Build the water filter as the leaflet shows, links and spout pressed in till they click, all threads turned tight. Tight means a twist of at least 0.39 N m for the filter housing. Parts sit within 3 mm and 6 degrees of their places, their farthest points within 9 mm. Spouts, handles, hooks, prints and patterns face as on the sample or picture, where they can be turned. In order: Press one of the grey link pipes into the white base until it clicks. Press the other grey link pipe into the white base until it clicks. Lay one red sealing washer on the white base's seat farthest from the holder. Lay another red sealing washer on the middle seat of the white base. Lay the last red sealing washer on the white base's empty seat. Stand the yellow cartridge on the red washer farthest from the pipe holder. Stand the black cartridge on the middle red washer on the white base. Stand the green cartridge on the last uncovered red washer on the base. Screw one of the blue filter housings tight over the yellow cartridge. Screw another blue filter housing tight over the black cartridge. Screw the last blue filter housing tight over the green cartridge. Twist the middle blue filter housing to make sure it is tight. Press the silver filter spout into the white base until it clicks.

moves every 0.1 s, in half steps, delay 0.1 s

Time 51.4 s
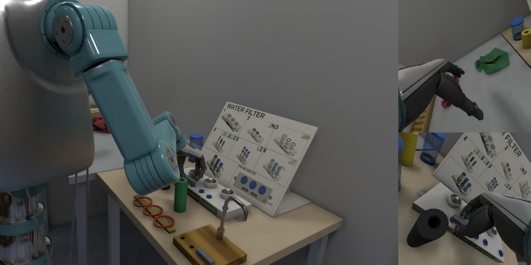C516 R500607485503600503585496553028t515525624i521568625m504568626e481563396 L401558560500600500445500416096t515512623i521394624m504394625e314511542

R508464487
R521464461
R536476435498498501500
R543486415
R540492404498498501500
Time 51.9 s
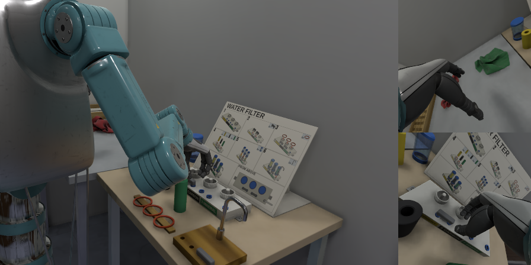C516 R506600475503600503584496554027t515526625i521568625m504568626e485559389 L401558560500600500445500416096t515512623i521394624m504394625e314511542

R528494398498498501500e524422399
R516498395498498501500e518412401
R501502396498496501500
R490504397
R478504399498498501500
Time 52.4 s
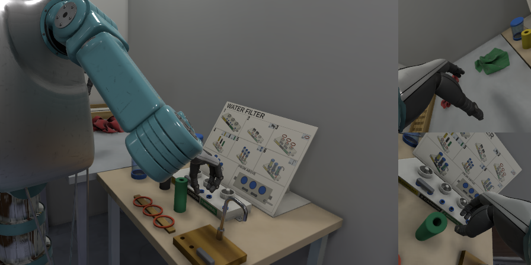C516 R511599447502600502583497556027t515526625i521568625m504568626e490538362 L402558559500600500445500416096t515512623i521394624m504394625e314511542

R470506397
R470510397497498502500
R476512395e402460431
R486514395e353494439
R496514395497500500500e320522458
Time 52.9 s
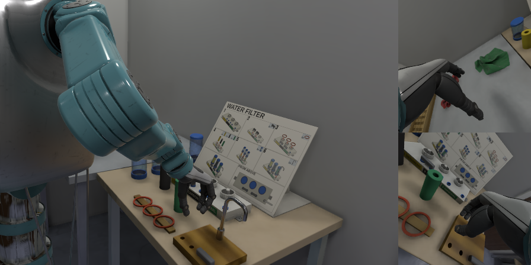C516 R504601420500600501582499557027t515526625i521568625m504568626e475521342 L402558560500600500445500416096t515512623i521394624m504394625e314511542

R513512398497498500500e346526486
R527514404497498500500e397518500
R535518423e452510503
R533518447e491504502
R519512473e506500501
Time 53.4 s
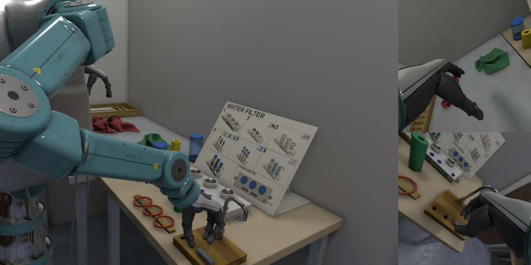C516 R510605396500600500582500558027t515526625i521568625m504568626e443525337 L401558560500600500445500416096t515512623i521394624m504394625e314511542

Re504502502
hold
hold
hold
R503510500e498512504
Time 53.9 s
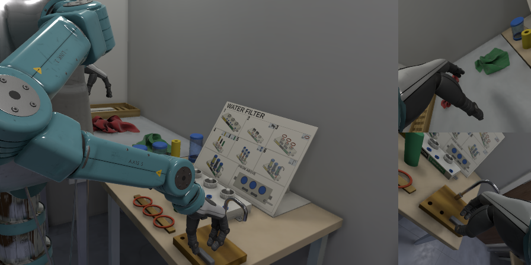C516 R511606394500600500581500558027t515526625i521568625m504568626e443525337 L401558560500600500445500416096t515512623i521394624m504394625e314511542

R504522502e496522508
R502526503e496526511
R501524502e496522511
R500516500e495514506
Re497506502
